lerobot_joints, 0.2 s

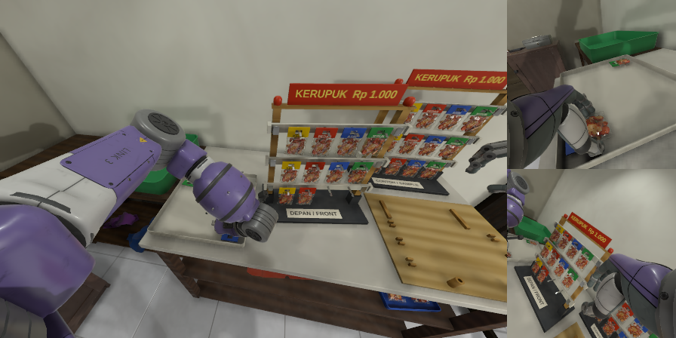R joints 94 54 -41 77 111 -67 -46, 615 -242 1043, 23 36 -91, 48 77 42, 30, tips 15 24 124, 21 69 125, 3 69 125, -12 70 121. L joints 114 36 -129 112 58 -96 -154, 425 266 742, 35 13 -93, 35 -94 0, 56, tips 15 -11 124, 24 -83 126, 6 -82 125, -10 -40 66. Torso joints 383. Base. Head 29 40. Camera 175 41 1272, 67 37 -64, 49 -87 0
{"right_j1.pos": 93.9, "right_j2.pos": 53.7, "right_j3.pos": -41.1, "right_j4.pos": 77.4, "right_j5.pos": 110.9, "right_j6.pos": -66.6, "right_j7.pos": -46.0, "right_grip.pos": 31, "right_thumb_x.pos": 14.7, "right_thumb_y.pos": 24.3, "right_thumb_z.pos": 124.0, "right_index_x.pos": 21.0, "right_index_y.pos": 69.2, "right_index_z.pos": 125.1, "right_middle_x.pos": 3.5, "right_middle_y.pos": 69.5, "right_middle_z.pos": 125.3, "right_ring_x.pos": -12.3, "right_ring_y.pos": 69.8, "right_ring_z.pos": 121.4, "left_j1.pos": 113.5, "left_j2.pos": 36.5, "left_j3.pos": -128.7, "left_j4.pos": 112.0, "left_j5.pos": 58.4, "left_j6.pos": -95.5, "left_j7.pos": -154.2, "left_grip.pos": 59, "left_thumb_x.pos": 14.8, "left_thumb_y.pos": -11.1, "left_thumb_z.pos": 124.2, "left_index_x.pos": 23.5, "left_index_y.pos": -82.8, "left_index_z.pos": 125.8, "left_middle_x.pos": 6.4, "left_middle_y.pos": -81.9, "left_middle_z.pos": 125.1, "left_ring_x.pos": -9.9, "left_ring_y.pos": -40.4, "left_ring_z.pos": 65.9, "t1.pos": 382.8, "forward.pos": 0.0, "left.pos": 0.0, "turn_left.pos": 0.0, "pan.pos": 29.3, "tilt.pos": 40.1}

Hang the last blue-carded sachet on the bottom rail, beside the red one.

{"right_j1.pos": 94.0, "right_j2.pos": 53.7, "right_j3.pos": -41.1, "right_j4.pos": 77.3, "right_j5.pos": 110.9, "right_j6.pos": -66.6, "right_j7.pos": -46.0, "right_grip.pos": 31, "right_thumb_x.pos": 14.6, "right_thumb_y.pos": 23.5, "right_thumb_z.pos": 124.0, "right_index_x.pos": 21.0, "right_index_y.pos": 69.9, "right_index_z.pos": 125.6, "right_middle_x.pos": 3.5, "right_middle_y.pos": 69.6, "right_middle_z.pos": 125.3, "right_ring_x.pos": -12.8, "right_ring_y.pos": 69.7, "right_ring_z.pos": 122.0, "left_j1.pos": 113.5, "left_j2.pos": 36.6, "left_j3.pos": -128.7, "left_j4.pos": 112.0, "left_j5.pos": 58.3, "left_j6.pos": -95.4, "left_j7.pos": -154.2, "left_grip.pos": 55, "left_thumb_x.pos": 14.8, "left_thumb_y.pos": -14.1, "left_thumb_z.pos": 124.2, "left_index_x.pos": 23.5, "left_index_y.pos": -80.8, "left_index_z.pos": 124.8, "left_middle_x.pos": 6.4, "left_middle_y.pos": -78.9, "left_middle_z.pos": 125.1, "left_ring_x.pos": -9.9, "left_ring_y.pos": -40.5, "left_ring_z.pos": 65.6, "t1.pos": 382.7, "forward.pos": 0.0, "left.pos": -0.1, "turn_left.pos": 0.0, "pan.pos": 29.3, "tilt.pos": 40.0}
